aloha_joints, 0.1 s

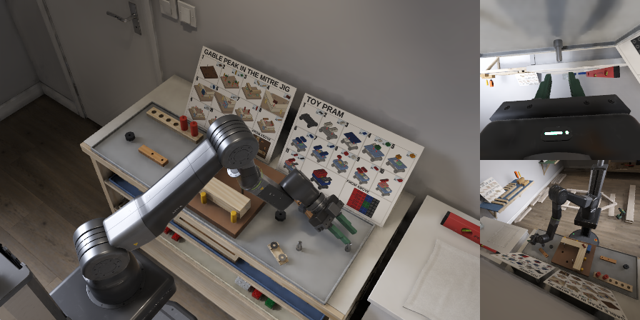R joints 28 65 80 -95 53 -39, 580 -467 84, -1 -89 -46, 100 -1 0, 33. Torso joints 470. Base. Camera -173 -611 1226, 53 39 -75, 59 -80 0
[0.485, 1.138, 1.401, -1.666, 0.918, -0.688, 0.30, 0.470, 0.000, 0.000, 0.000]

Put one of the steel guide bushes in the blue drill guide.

[0.490, 1.145, 1.397, -1.678, 0.913, -0.680, 0.30, 0.470, 0.000, 0.000, 0.000]
